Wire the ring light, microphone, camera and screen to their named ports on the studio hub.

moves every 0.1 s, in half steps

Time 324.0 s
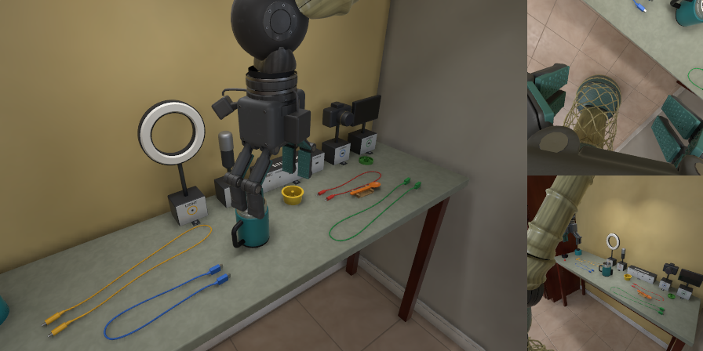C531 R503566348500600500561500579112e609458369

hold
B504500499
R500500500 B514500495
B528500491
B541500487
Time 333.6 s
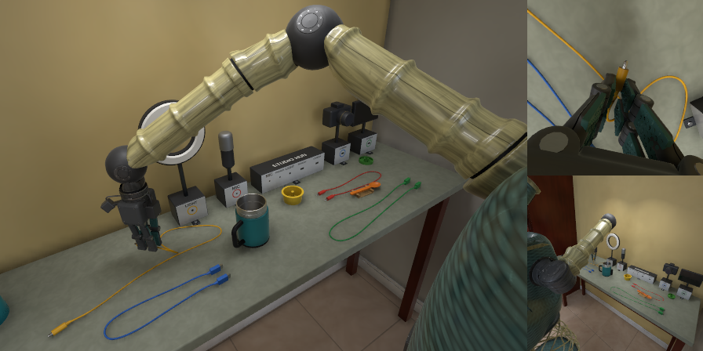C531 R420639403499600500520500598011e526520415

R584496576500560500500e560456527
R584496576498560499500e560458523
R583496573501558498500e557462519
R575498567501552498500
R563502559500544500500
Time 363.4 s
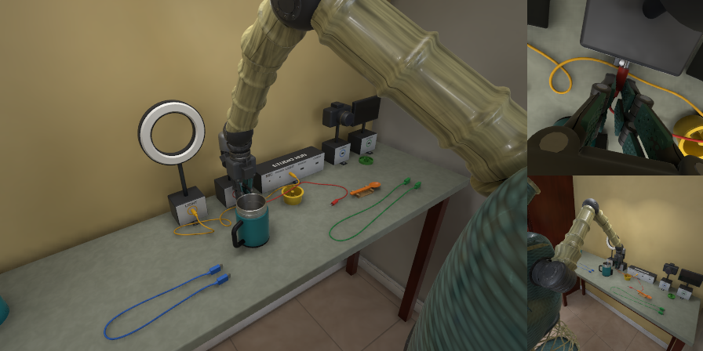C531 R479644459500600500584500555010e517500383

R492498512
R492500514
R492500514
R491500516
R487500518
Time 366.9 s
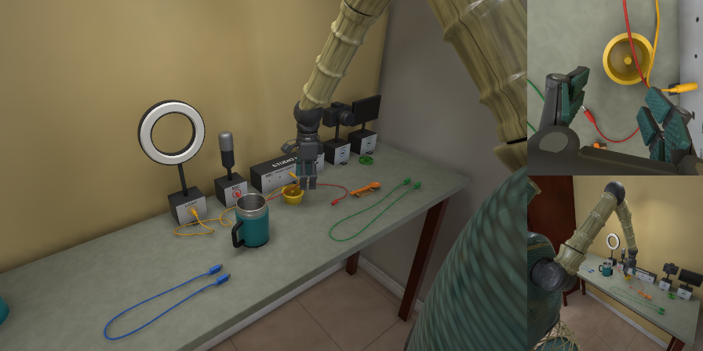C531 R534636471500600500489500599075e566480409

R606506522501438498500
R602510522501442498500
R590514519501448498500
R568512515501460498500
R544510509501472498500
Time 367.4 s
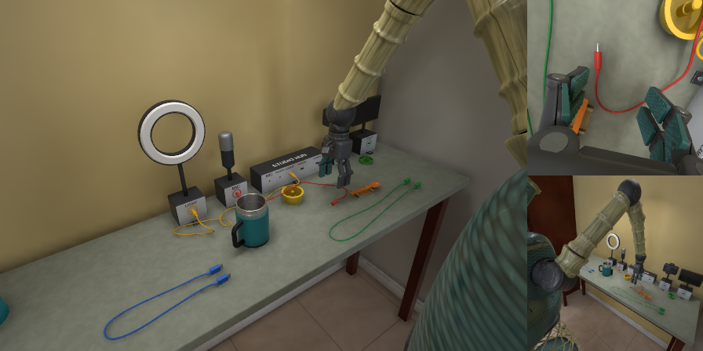C531 R557639476499600500445500583075e591480419

R524506504501484498500
hold
hold
hold
R498512481504492495460
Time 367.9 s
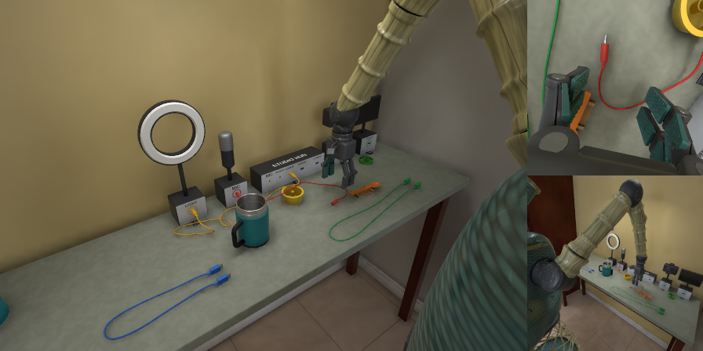C531 R559640476500600501441500581075e594480420

R498524466507482490460
R497528459510478487460
R496528461510480487476
R499532478506488492500
R502534495
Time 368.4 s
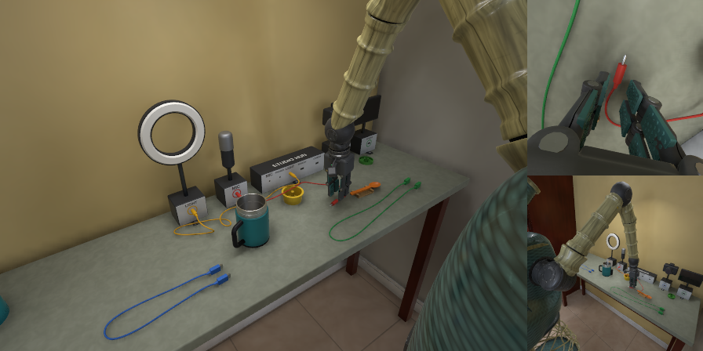C531 R558647467509599509429500570026e576481416

R505532504
R503526503
R500514500
R499506497
hold
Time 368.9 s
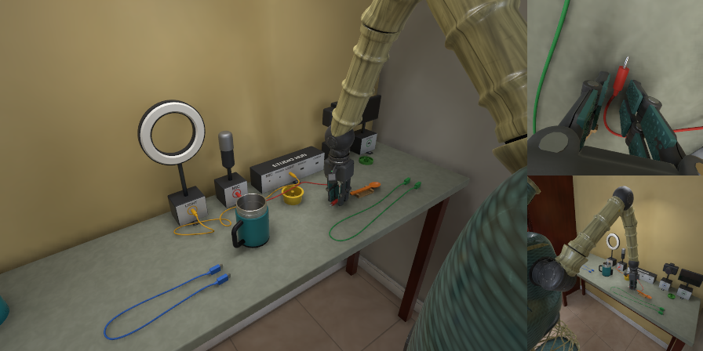C531 R559653468509599508429501570026e574485419

hold
R500500500500500500490
R500500500500500500474
hold
hold
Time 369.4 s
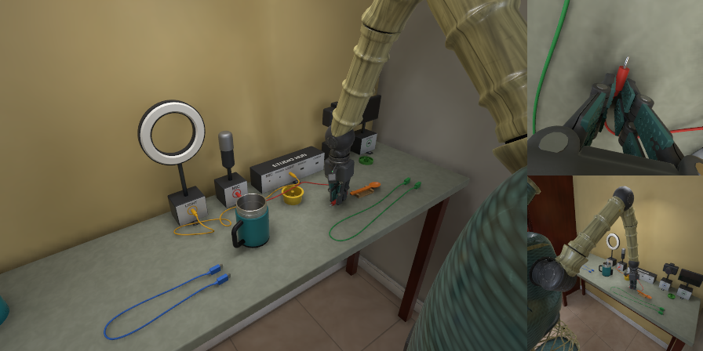C531 R559653468509599508429501570011e574485419

hold
hold
R498486499
R498472499
R496458498500508500500
R492452499500520500500
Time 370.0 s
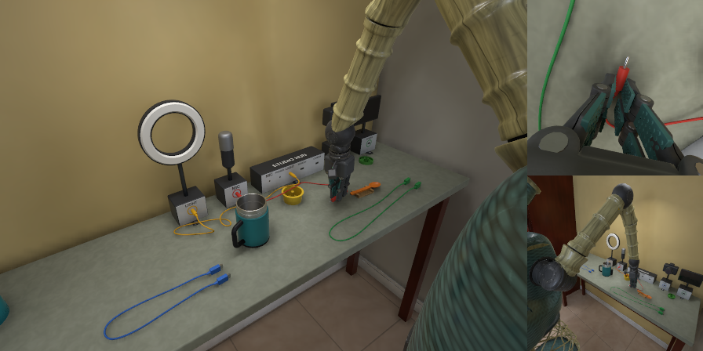C531 R559648468509599508430500572011e576482416

R485450500500534500500
R476450500500546500500
R467450500500556500500e459480455
R459452499500564500500
R450458499498566499500
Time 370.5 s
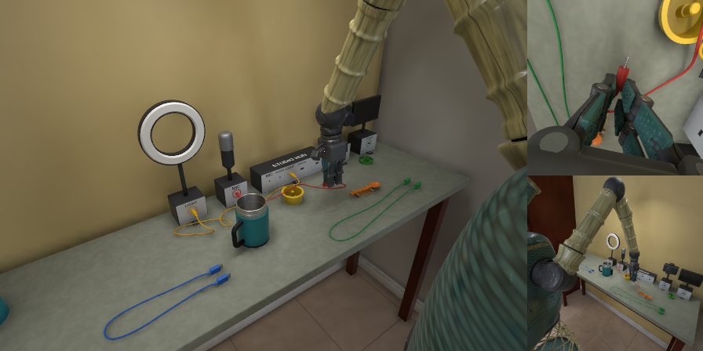C531 R552635468511599504469500595011e569476405

R445468501498566499500
R440480501500566500500
R434488501500566500500
R429496501500564500500
R427504502500564500500
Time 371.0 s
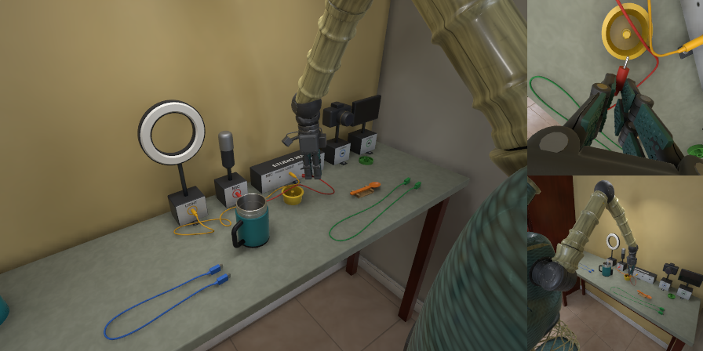C531 R535629469512599496530500595011e551479397

R428512503499566502500
R433518502501564503500e435540488
R445526501502560501500
R453534503500552500500
R461542513499538502500
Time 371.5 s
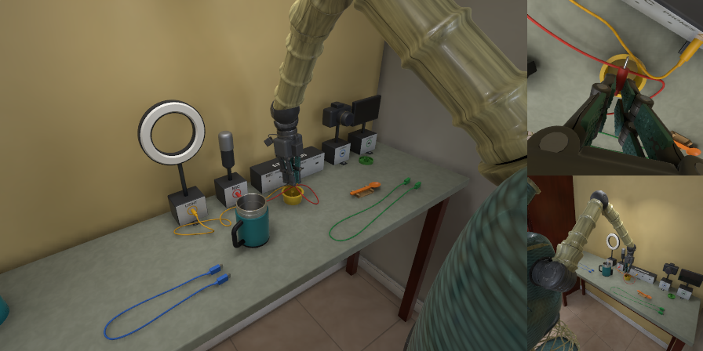C531 R519634469509599491574500567011e534490395

R468544523499524502500
R478536523500512500500
R485524519
R491510509502500501500
hold
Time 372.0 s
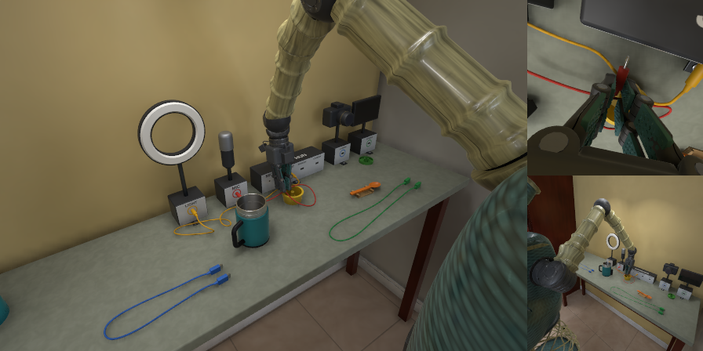C531 R512644475507599489584500554011e530499400

hold
hold
R500500500
hold
R502500501
hold
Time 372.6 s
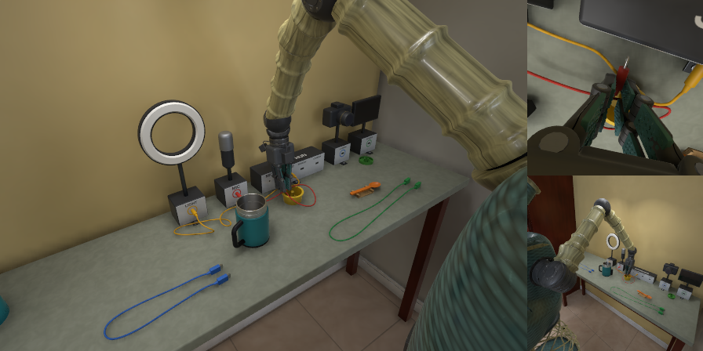C531 R513644475507599489584500554011e530499400

R500500500
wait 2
R487498499
R476496500
R479496503
R488498508
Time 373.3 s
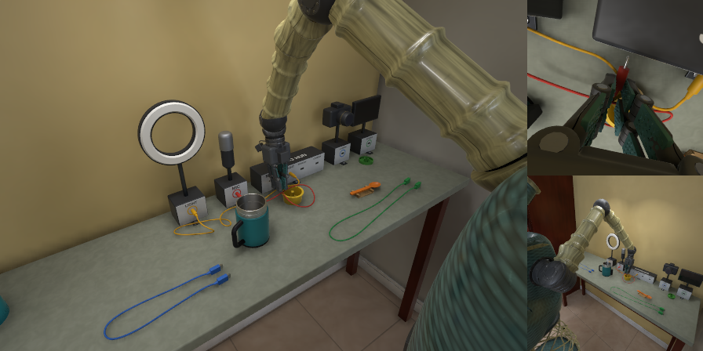C531 R509643475507599489584500554011e528500400

R494500508
R496500509
R496500505
R497502503
hold
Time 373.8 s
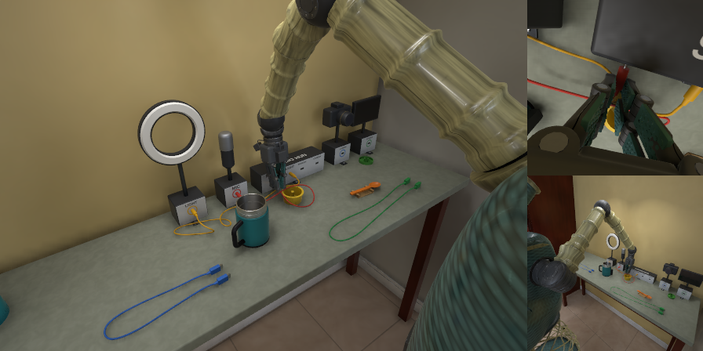C531 R508643477507599489584500554011e528501401

R498502504
R495500506
R493500510
R493500510
R493500510
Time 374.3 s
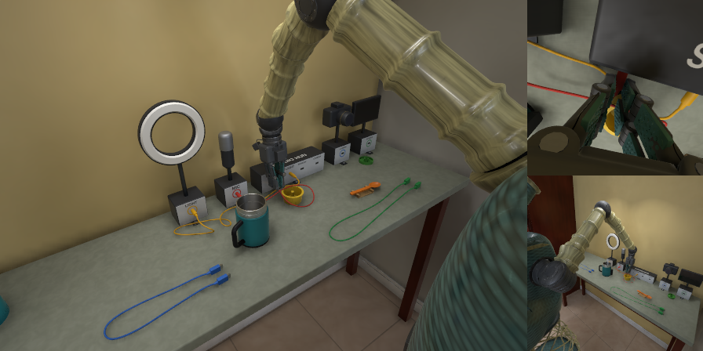C531 R507644479507599489584500554011e528502402

R492500512
R489500515
R489500515
R489500515
hold
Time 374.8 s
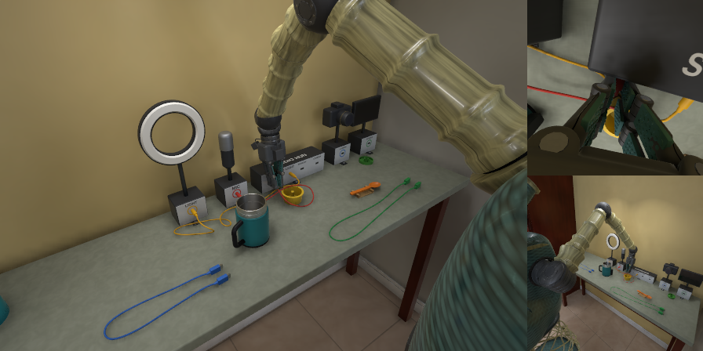C531 R506643480508599488584500554011e527504403

hold
R494500508
R498500504e498494490
R500500500
R502500496
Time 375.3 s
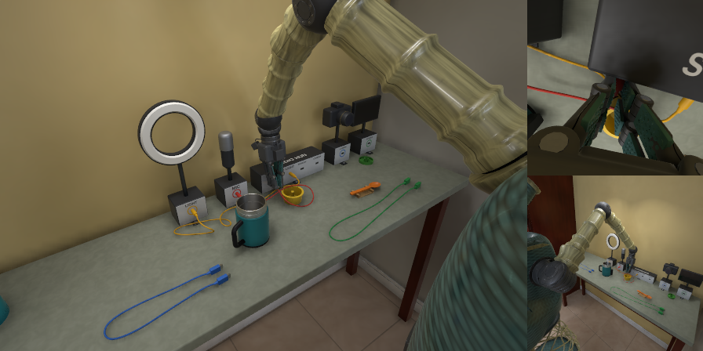C531 R506644480507599489584500554011e527503402

hold
hold
R501498498500500500517
hold
hold
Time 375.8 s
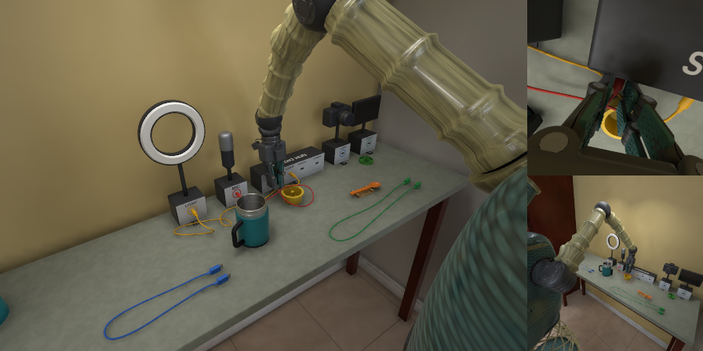C531 R506644480507599489584500554026e527503402

R501500498
R501498498
R501488498
R502478496
R502484496e526480510
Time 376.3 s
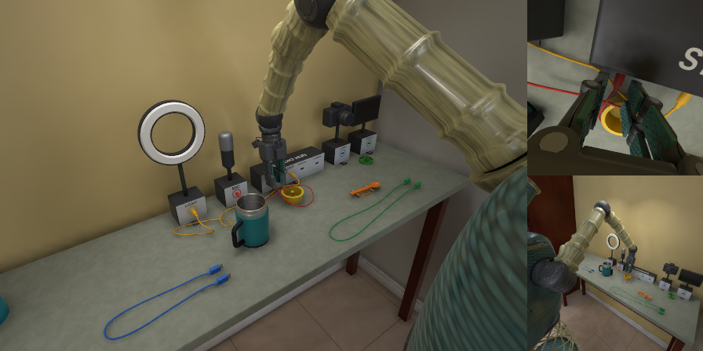C531 R506641479507599490584500554028e528501401

R501494498e547480532
Re556482541
Re556486541
R498498499e556488541
R498496499e556490541
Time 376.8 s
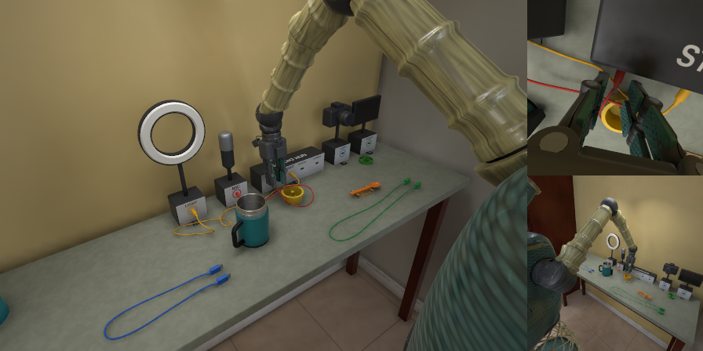C531 R507641479507599489584500554028e541497410

Re557494539
Re557498539
Re558500542
R500498500e558502542
Re557506539
